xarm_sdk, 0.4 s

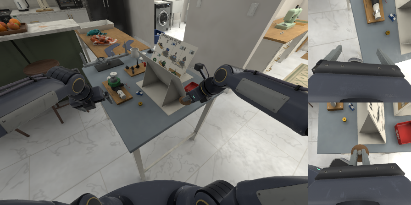R 450 -203 206, 47 31 -83, 54 -84 0, 13. L 450 211 203, 43 1 -90, 23 -97 10, 110. Base. Head -6 46. Camera 52 -8 605, 69 -7 -72, -10 -100 0
right.set_servo_cartesian([449.5, -203.2, 206.3, -179.9, -34.2, 32.8])
right.set_gripper_position(100)
left.set_servo_cartesian([449.7, 210.7, 203.1, 173.9, -25.0, 15.7])
left.set_gripper_position(848)
base.move(0.0, 0.0, 0.0)
head.move(-5.7, 45.8)

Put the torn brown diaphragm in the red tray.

right.set_servo_cartesian([457.3, -213.5, 202.0, -179.8, -34.2, 32.0])
right.set_gripper_position(0)
left.set_servo_cartesian([449.9, 210.0, 203.2, 173.9, -24.9, 15.6])
